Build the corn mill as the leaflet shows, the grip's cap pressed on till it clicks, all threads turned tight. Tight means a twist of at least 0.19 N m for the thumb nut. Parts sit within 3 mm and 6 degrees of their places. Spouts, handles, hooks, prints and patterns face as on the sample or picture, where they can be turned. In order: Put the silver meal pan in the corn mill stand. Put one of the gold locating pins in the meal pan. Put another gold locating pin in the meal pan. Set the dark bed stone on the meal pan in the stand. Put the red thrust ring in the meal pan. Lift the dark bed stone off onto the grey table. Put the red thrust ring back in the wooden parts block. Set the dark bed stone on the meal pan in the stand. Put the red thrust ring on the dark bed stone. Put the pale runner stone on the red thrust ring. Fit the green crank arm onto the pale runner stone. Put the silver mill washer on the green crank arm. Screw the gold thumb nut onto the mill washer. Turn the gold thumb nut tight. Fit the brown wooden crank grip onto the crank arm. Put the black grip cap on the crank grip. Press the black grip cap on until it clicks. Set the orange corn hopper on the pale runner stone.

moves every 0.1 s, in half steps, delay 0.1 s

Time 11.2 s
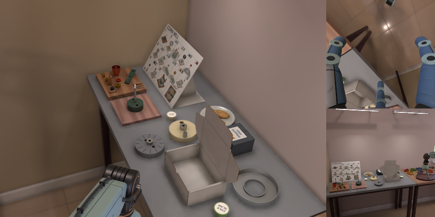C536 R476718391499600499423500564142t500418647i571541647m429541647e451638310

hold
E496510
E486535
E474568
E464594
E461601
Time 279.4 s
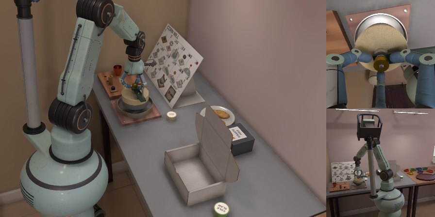C536 R472732606499600499472499404040t500472633i525514632m476514633e444614546

R499436502500494500500
R493438510500480500500
R483464523498456499500
R478492532498440499500
R476506535500434500500
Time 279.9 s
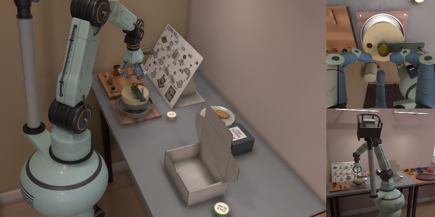C536 R471719609500600499489499401040t500472633i525514632m476514633e441611541

R475512533500432500500
R475516533500432500500
R476516535500434500500
R476516535500434500500
R475516533500436500500
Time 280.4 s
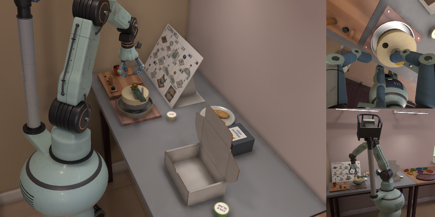C536 R463722619500600498556498417040t500472633i525514632m476514633e440615550

R475514533502436501500
R477514534502434501500
R477516534500434500500
R476516535500434500500
R477514534500434500500
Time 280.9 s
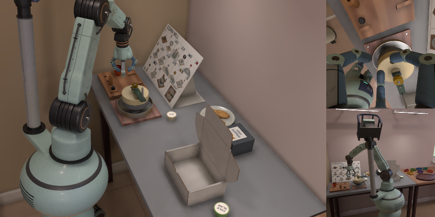C536 R457726627501600499592499460040t500472633i525514632m476514633e440618556

R475514533500434500500
R475514533502434501500
R475516533502434501500
R477514534501434498500
R477516534501434498500
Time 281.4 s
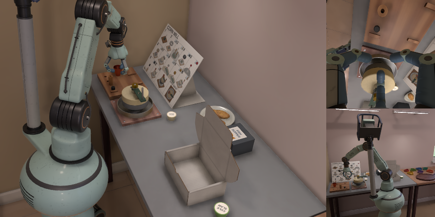C536 R451730637501600500598499522040t500472633i525514632m476514633e438622563

R477514534500434500500
R477514534500434500500
R475516533500434500500
R475516533500434500500
R477514534500434500500
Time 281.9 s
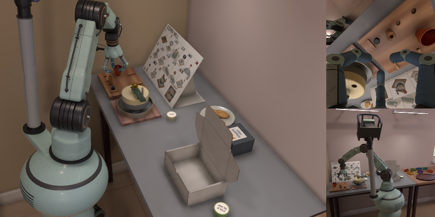C536 R443735647501600500561499579040t500472633i525514632m476514633e435629572

R478518532500438500500
R478524530500442500500
R484528522502458501500
R493528510502478501500
R498522504
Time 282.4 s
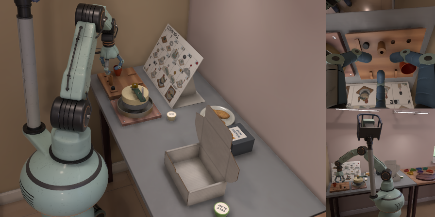C536 R438740654500600501517499599040t500472633i525514632m476514633e433635578

R500510500
hold
hold
R500512500498500499500
R500526500t500503499i496498499m504497498
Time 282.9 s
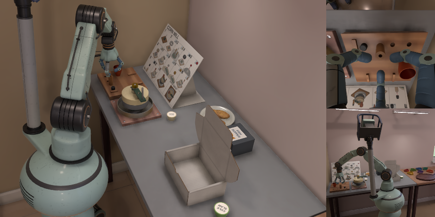C536 R438743654500600501514499599040t500472633i525514632m476514633e434636579

R500536500t500502500i497499500m502499500
R500536500t500504499i495498498m505497498
R498532499t500499501i500500501m500500501
R500524500t500500501
R500512500m498501501
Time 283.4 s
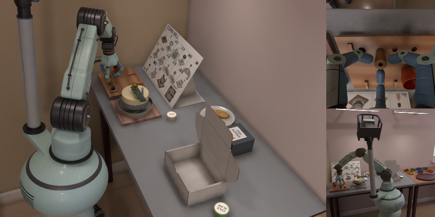C536 R438751654500600500514500599032t500475632i521512631m480512632e434640582

hold
hold
Rt500506499i496498500m504497500
R500500500497500501500
Rt500505500i496497500m504498500
R500500500500500500500t500503500i496497500m505498500
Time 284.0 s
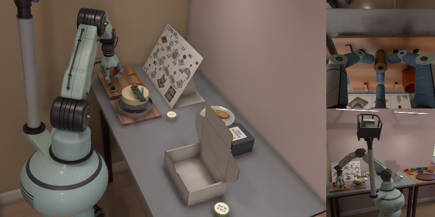C536 R438753654500600499514501599028t500479632i520511633m481511633e434641583

Rt500502500i496497500m504498500
Rt500503500i495498500m504497500
Rt500499499i499500499m501499499
Rt500503497i495497496m505497496
Rt500506495i490494492m510495492
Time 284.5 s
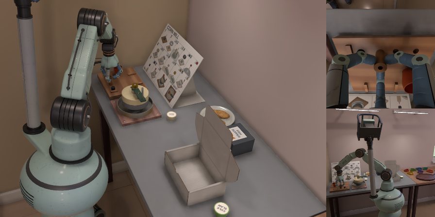C536 R438753654500600499514501599020t500482633i516509633m484509633e434641583

Rt500509495i488493491m512493491
Rt500508496i489494493m511494493
hold
hold
R500488500
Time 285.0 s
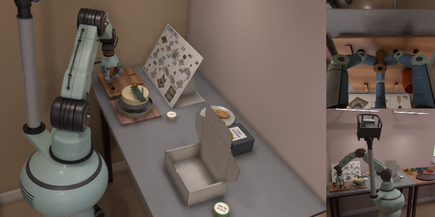C536 R438753654500600499514501599018t500483631i515508631m485508632e434641583

R500472500
R501446498
R504422495
R515414476
R529418454
